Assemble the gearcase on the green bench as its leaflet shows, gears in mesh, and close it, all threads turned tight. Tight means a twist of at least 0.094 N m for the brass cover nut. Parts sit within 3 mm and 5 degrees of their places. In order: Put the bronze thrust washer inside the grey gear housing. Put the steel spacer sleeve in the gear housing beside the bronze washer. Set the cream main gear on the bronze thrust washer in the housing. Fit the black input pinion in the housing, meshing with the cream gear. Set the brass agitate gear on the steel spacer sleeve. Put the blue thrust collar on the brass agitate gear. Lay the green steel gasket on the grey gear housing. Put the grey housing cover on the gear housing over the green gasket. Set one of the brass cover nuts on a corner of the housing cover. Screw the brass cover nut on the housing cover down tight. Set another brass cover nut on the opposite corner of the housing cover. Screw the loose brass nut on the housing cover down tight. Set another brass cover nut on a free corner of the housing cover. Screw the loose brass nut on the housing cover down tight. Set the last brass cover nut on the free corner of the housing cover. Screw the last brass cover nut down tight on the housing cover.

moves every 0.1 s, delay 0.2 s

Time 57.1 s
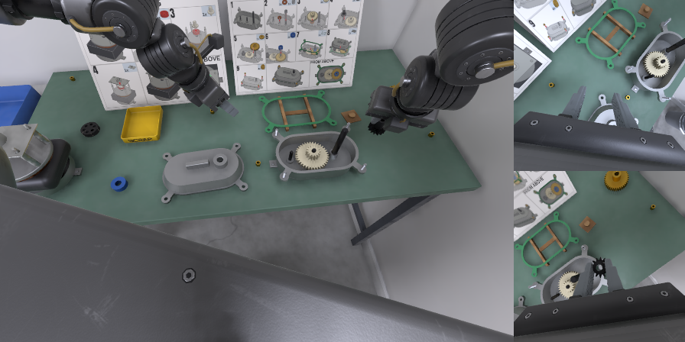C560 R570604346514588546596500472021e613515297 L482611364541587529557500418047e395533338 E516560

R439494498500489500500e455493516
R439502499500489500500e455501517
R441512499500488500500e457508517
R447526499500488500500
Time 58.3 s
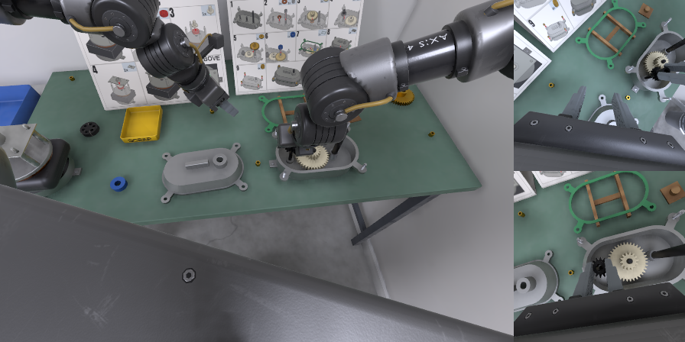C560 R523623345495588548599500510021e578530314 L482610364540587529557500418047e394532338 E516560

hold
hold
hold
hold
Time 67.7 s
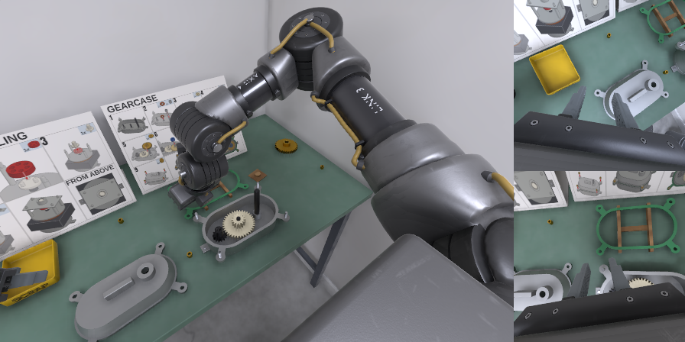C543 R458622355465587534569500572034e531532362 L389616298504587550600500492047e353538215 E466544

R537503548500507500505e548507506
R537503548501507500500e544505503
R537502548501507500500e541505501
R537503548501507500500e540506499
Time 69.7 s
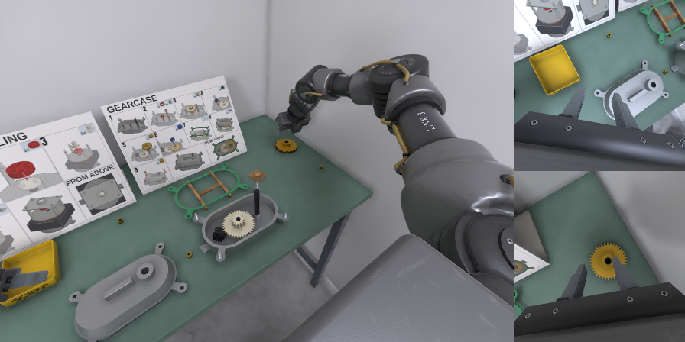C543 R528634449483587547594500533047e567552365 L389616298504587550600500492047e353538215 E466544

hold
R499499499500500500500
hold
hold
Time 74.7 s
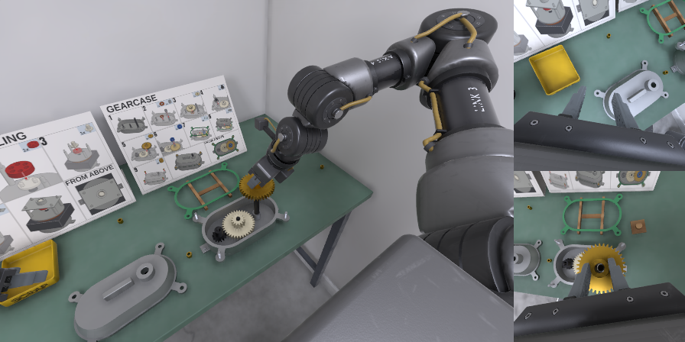C543 R498611358460587530561501579032e580532359 L389615298504587550600500492047e353538215 E466544

R501517499
R501527499
R501535500
R500535500
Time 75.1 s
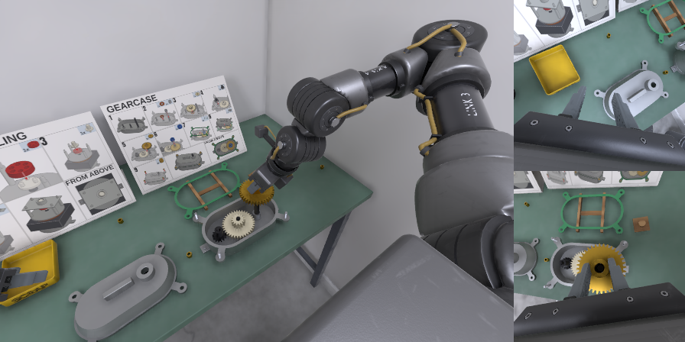C543 R498617358460587530561501579032e579534360 L389615298504587550600500492047e353538215 E466544

R501531500e497521504
R501527500501500500500
R501519500
R501513500
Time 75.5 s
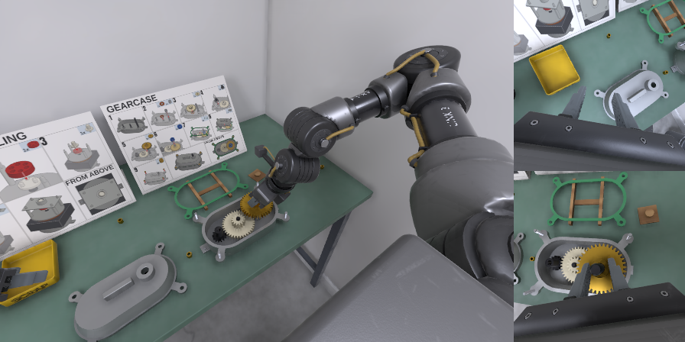C543 R498632358460587530561501579032e578546362 L389616298504587550600500492047e353538215 E466544

R501509500
R501508500
hold
R501501500
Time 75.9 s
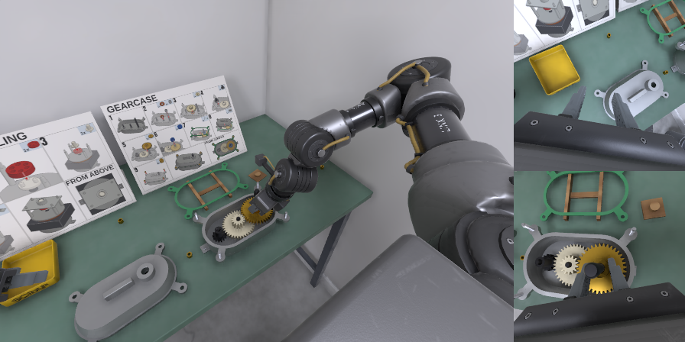C543 R498637358460587530561501579032e578550362 L389616298504587550600500492047e353538215 E466544

R501499500
hold
hold
R501501500500500500510
R501501500500500500509
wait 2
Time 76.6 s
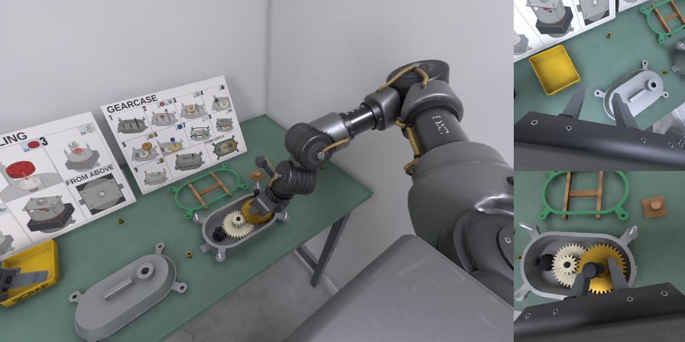C543 R498638358460586530561501579032e578551362 L389616298504587550600500492047e353538215 E466544

R500500500
hold
hold
hold
E508503
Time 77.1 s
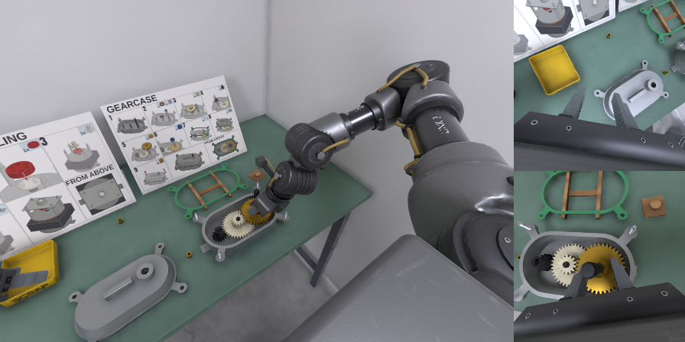C543 R499638358460586530561501579041e578551362 L389616298504587550600500492047e353538215 E466544

E531510
E564520
E597529
E620536
E627538
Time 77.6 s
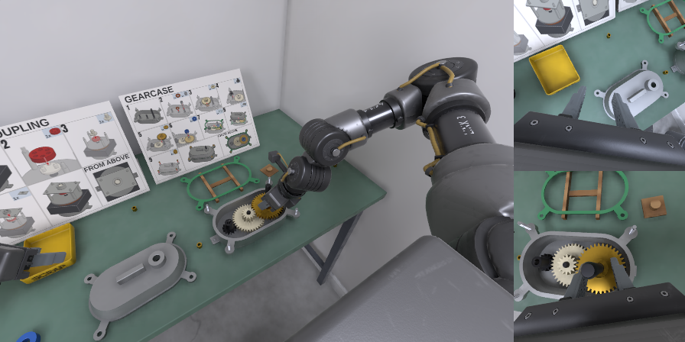C545 R512637358463586534569501572041e591551354 L396615310509587549598500482047e352537230 E471545

E616535
E589527
E554516
hold
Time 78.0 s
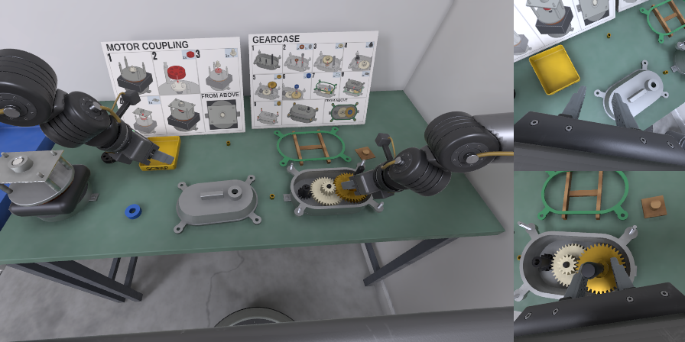C555 R577634336487586548597501525041e643548290 L454612355534587537574500433047e375534311 E503555

hold
hold
hold
hold
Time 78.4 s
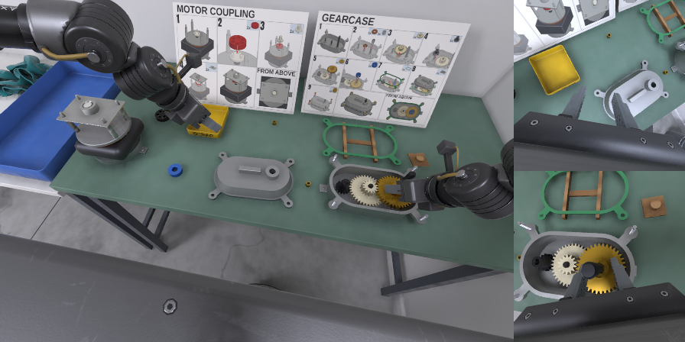C557 R590633325493586550599501512041e649547272 L470611361538587532564500423047e386533328 E511557

hold
R501490491 L483508492500494500500
R502480482 L468515485499488501504
R502474479 L464517483499487501500
R501475482500501500500 L472513486500490500500
R502477487500502500500e499477498 L478512489500492500500
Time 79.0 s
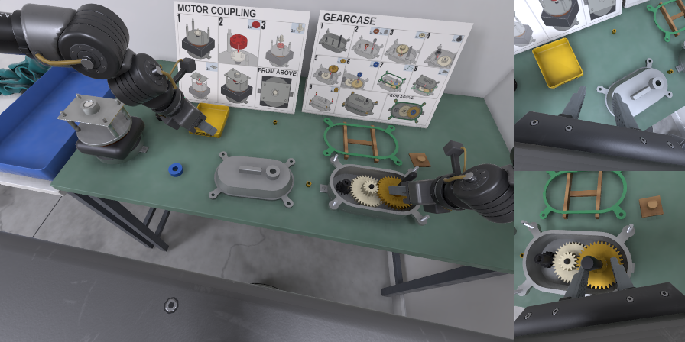C557 R591630322493586550599501512041e650545269 L465614358535587534570500428047e382535325 E511557

R504477491499503500500e494459501 L480513491499492501503
R510468500499504500500 L474518488499490501500
R517458512500507499500 L466525484499487501500
R523461528500508499500 L464533482499484501500
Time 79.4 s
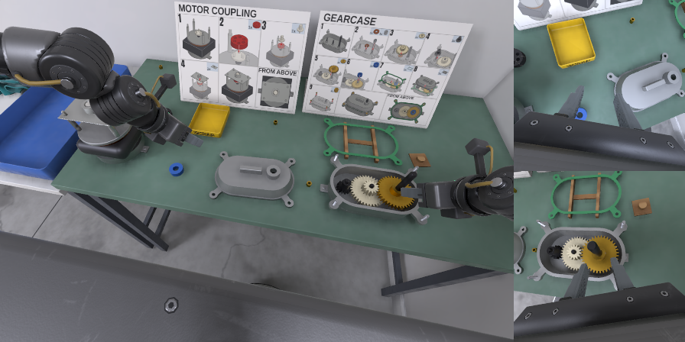C557 R592621316494586550599501510041e651535267 L455619354530587538578500437054e376539321 E511557

R526473541500509499500 L469536485499484500500e487519490
R527497548499509500500 L482527492499489500500e493514495
R524516546500508500500
R516518530500505500500 L500502501
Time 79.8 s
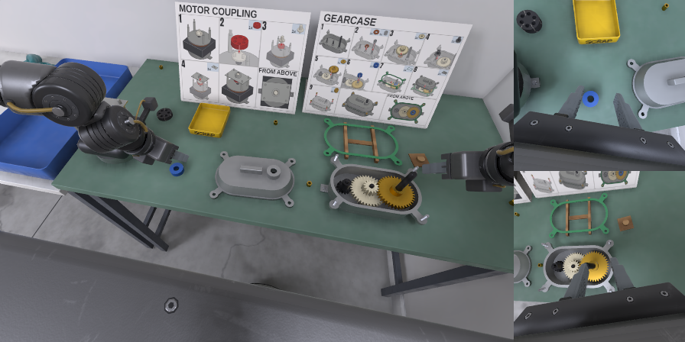C557 R600606326500586550600500500041e650524264 L443631348522588542589500454054e371546317 E511557

R507510512
R501501500501501500500
hold
hold
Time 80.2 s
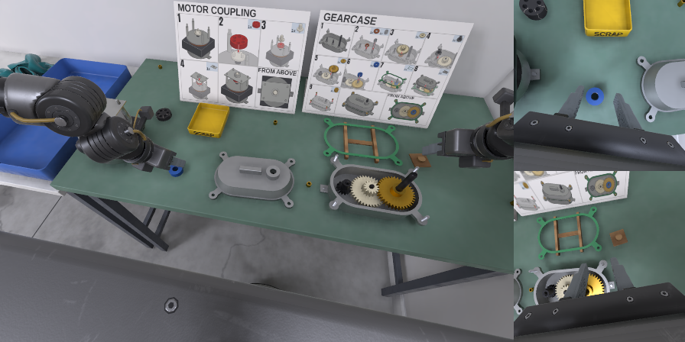C557 R606611338503587549600500493041e648527268 L441634346520588542591500457054e369547315 E511557

L498513501
L497526501501500501500
L496530500
R499499500 L497523499
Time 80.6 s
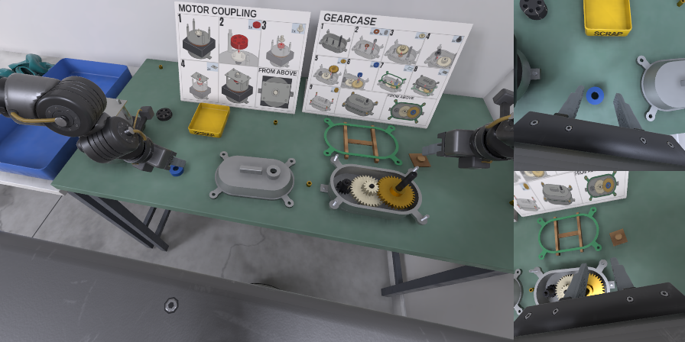C557 R606611338504586550600500492041e648527268 L441635347520588542590500457054e369548315 E511557

L499514499
L500507500
hold
hold
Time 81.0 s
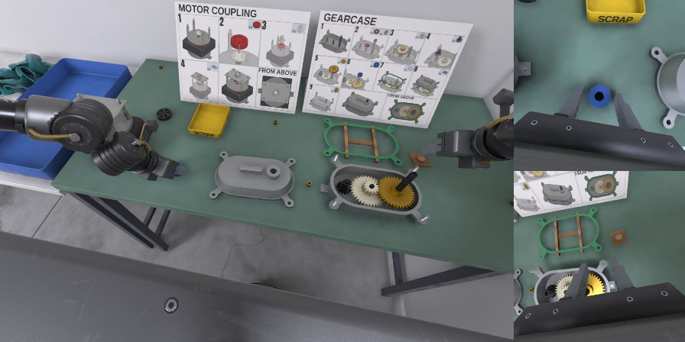C557 R606611338504586550600500492041e649527268 L440645347519588543590501457054e369555314 E511557

hold
L500500499500500500460
L500500499500500500460
L500500500500500500460
L500500500
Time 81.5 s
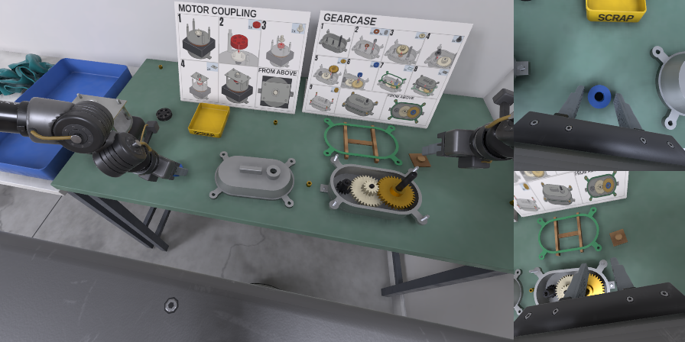C557 R606611338504586550600500492041e648527268 L440645347519588543591501457054e369556314 E511557

L500500500500500500460
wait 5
R487485502 L500487500
R473470505 L502473501
R464459507e474462524 L508458505500498499500e511468512
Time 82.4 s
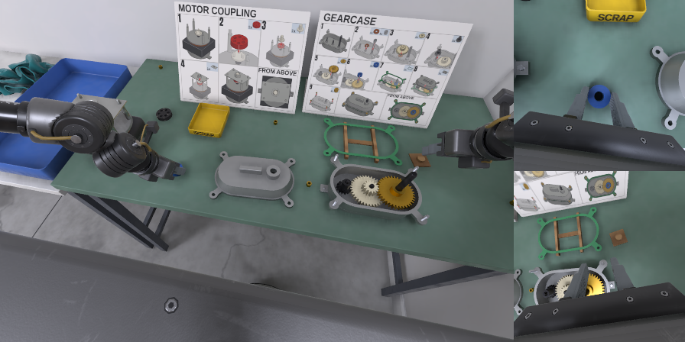C557 R606611338504587550600500492041e648526269 L440645347519588543591501457038e368555314 E511557

R463461507e471462523 L516454509499496500500
R463462507e469462521 L526452514500494500500
R463465507 L535453518500494501500
R462473508 L540457521500494501500
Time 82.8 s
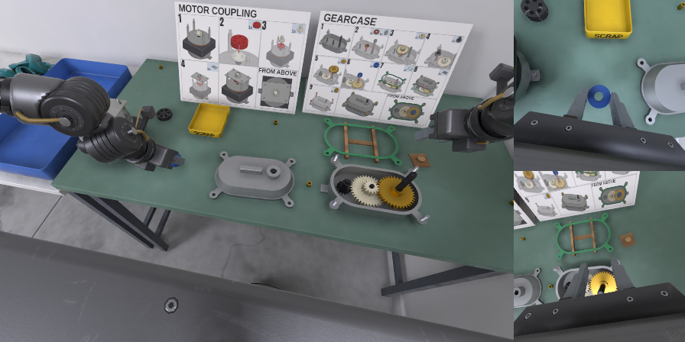C557 R594598340504586550600500492041e641515276 L443632348520588543591500459038e372546318 E511557

R462482508 L542462522500494501500
R473491505 L544474523500493500500
L543486522500494500500
L530495514500496500500
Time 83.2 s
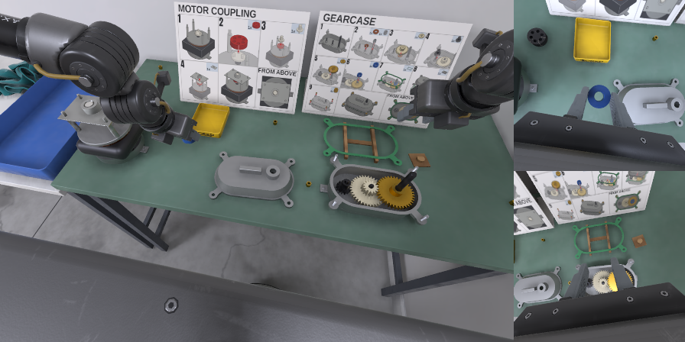C557 R579587343504586550600500492041e627504284 L457615356515588545594500467038e390530330 E511557

L514498505
L502499500
hold
hold
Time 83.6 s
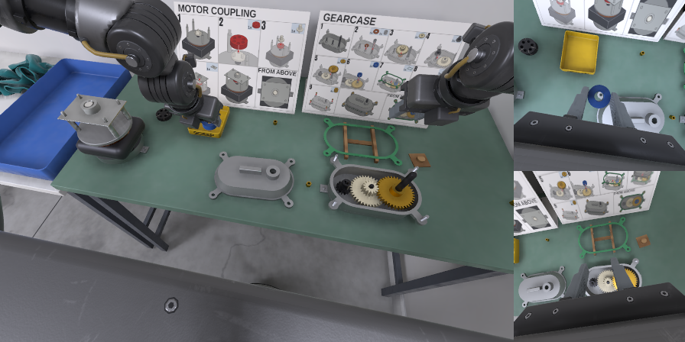C557 R576587343504587550600500492041e624503285 L469612362512588546596501473038e404525336 E511557

hold
hold
R502501500 L502500500
R501500500
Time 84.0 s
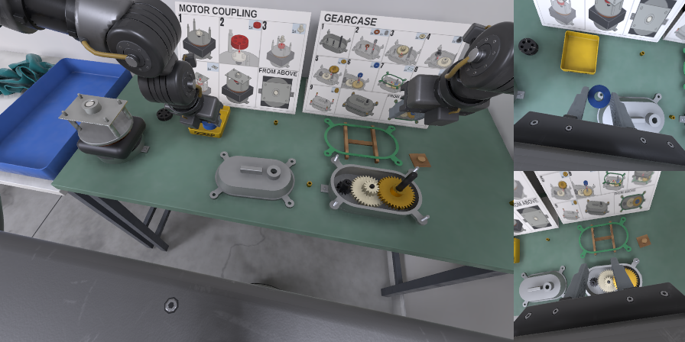C557 R576587343504586550600500492041e625503286 L469612362513588546596500473038e405526336 E511557

hold
hold
hold
hold
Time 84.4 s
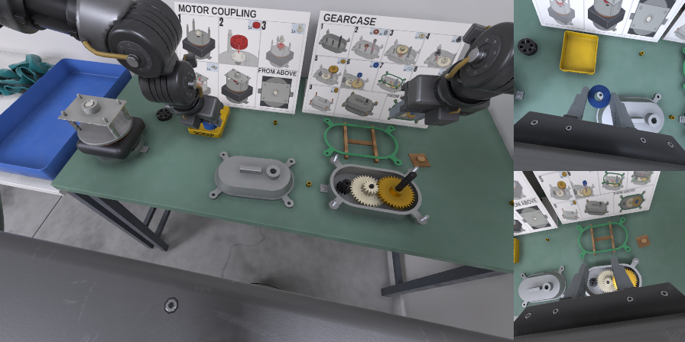C557 R577587343504586550600500492041e625503286 L469612362513588546596500473038e405526336 E511557

B500500497
B500500490
B500500478
L502500500 B500500465
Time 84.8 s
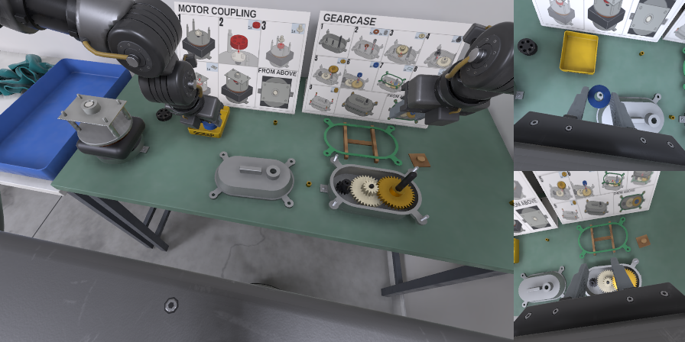C557 R577587343504586550600500492041e625503286 L469612362513588546596500473038e405526336 E511557

R502500499 B500500453
R503500499 B500500444
B500500435
R501500499 L501499499 B500500429
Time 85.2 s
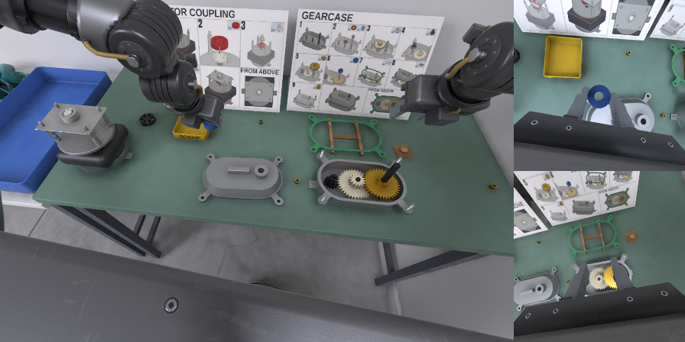C557 R577587343504587550600500492041e625503285 L469612362513588546596500472038e406526336 E511557

B500500424
L501499500 B500500420
R501500499 B500500419
B500500419
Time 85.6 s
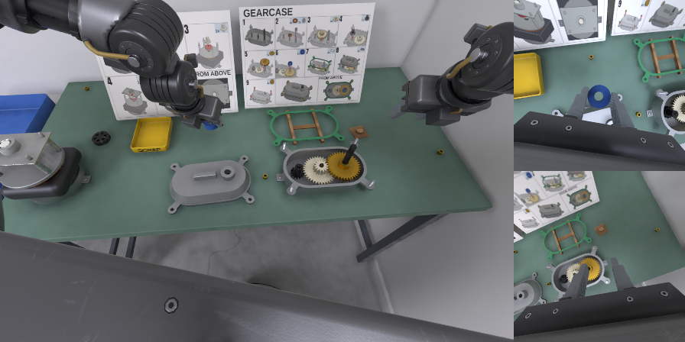C557 R577587343504586550600500492041e626503285 L470612362513588546596500472038e406526336 E511557

B500500421
B499500426
B499500431
B500500440
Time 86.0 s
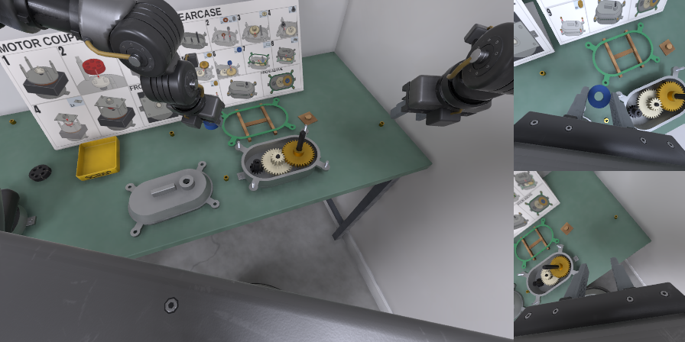C557 R577587343504587550600500492041e625503285 L470612362513588546596500472038e406526336 E511557

L499500499 B500500449
R499500501 B500500460
L498500500 B500500471
R498499500 B500500483
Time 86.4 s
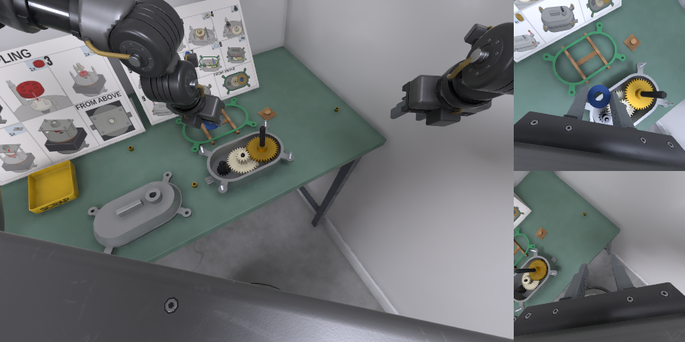C557 R577587343504586550600500492041e626503284 L470612362513588546596501473038e407526337 E511557

R497499501 L497500500
hold
hold
hold
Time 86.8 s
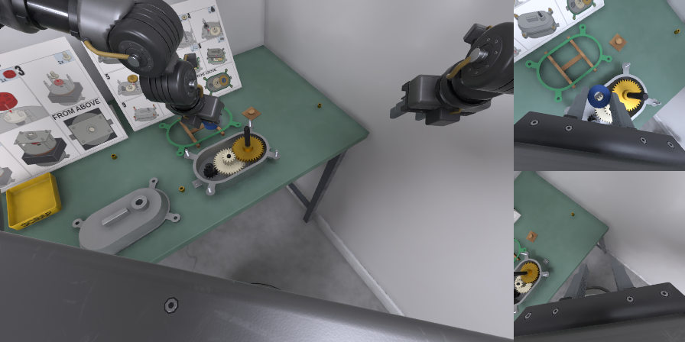C557 R576587343504586550600500492041e625503286 L469612362513588546596500473038e405526336 E511557

hold
R501500499
hold
hold
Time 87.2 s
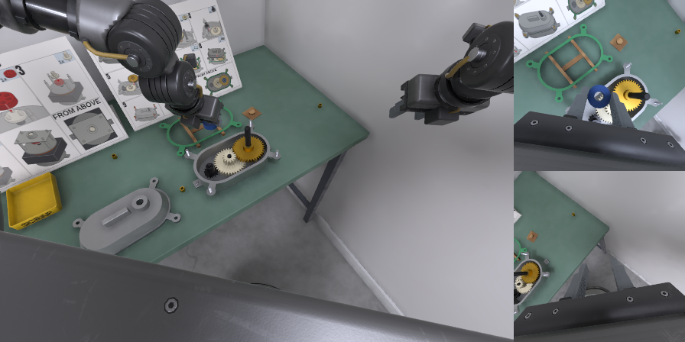C557 R576587343504586550600500492041e625503286 L469612362513588546596500473038e405526336 E511557

hold
hold
hold
L513490498500503500500
L527482497500507500500
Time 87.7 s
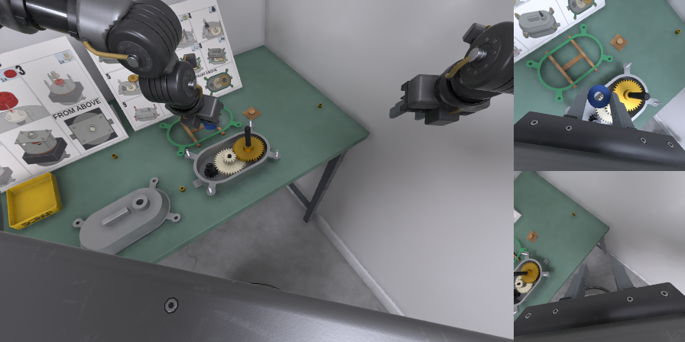C557 R577587343504586550600500492041e625503285 L469612362513588546596500472038e405526336 E511557

L540484496500509500500
L545495495500509500500
L547504495500508500500
L544508495500508500500e539503508
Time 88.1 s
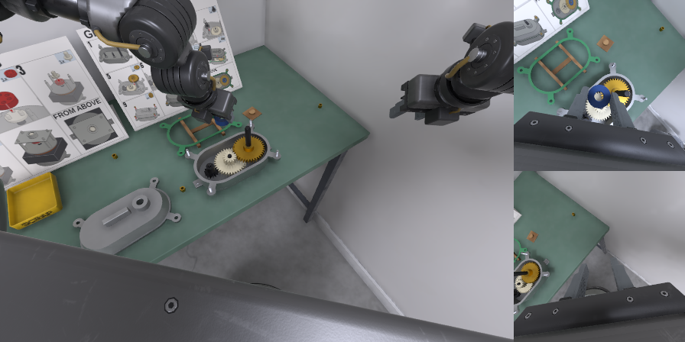C557 R577586343504586550600500492041e625503286 L480607361516588544593500464038e411523337 E511557

L529506496
hold
hold
hold
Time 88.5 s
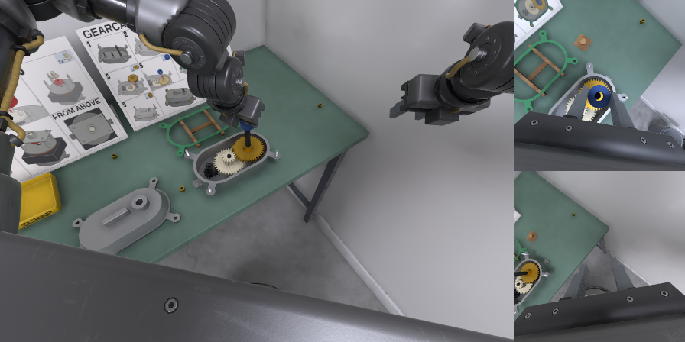C557 R576587343504587550600500492041e625503285 L494609360520588543590501456038e425523340 E511557

L499500500500501500500
hold
hold
hold
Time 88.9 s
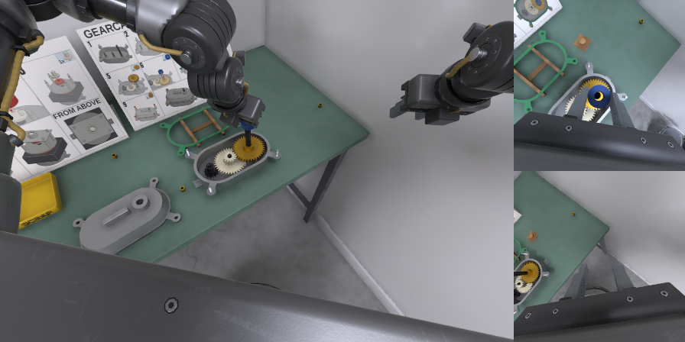C557 R577586343504586550600500492041e625503285 L494609360520588543590501456038e426523340 E511557

hold
hold
L499500500
hold
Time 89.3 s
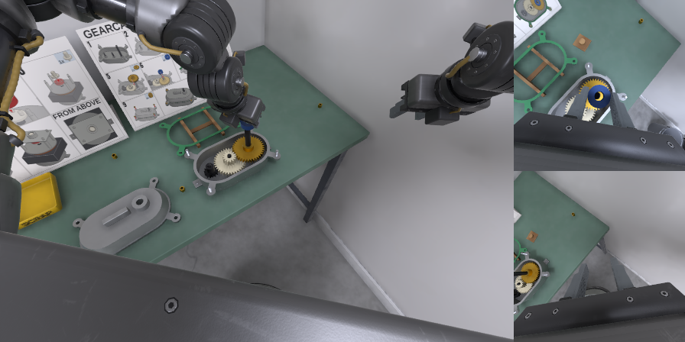C557 R577586343504586550600500492041e625503286 L494609360520588543590501456038e425523341 E511557

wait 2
L498503500
L498508501
L498510501
L499512501
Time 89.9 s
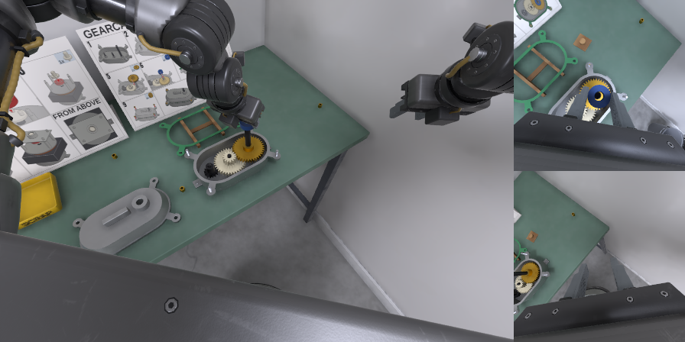C557 R577586343504586550600500492041e625503286 L493610360520588543590501456038e425524341 E511557

L500519500
L500528500
L500535500
L500535500501500500500
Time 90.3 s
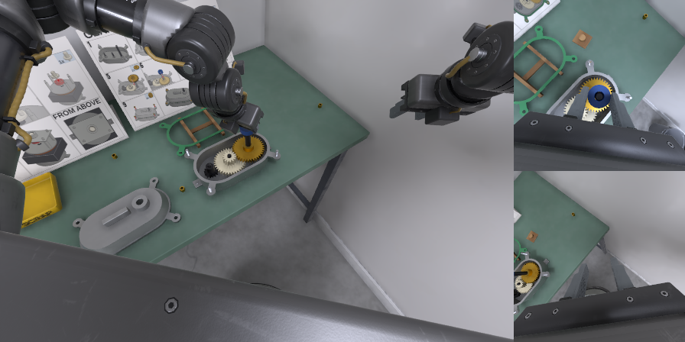C557 R577586343504586550600500492041e625503286 L493616360520588543590501456038e425528342 E511557

L500529500
L500519500
L500509500
hold
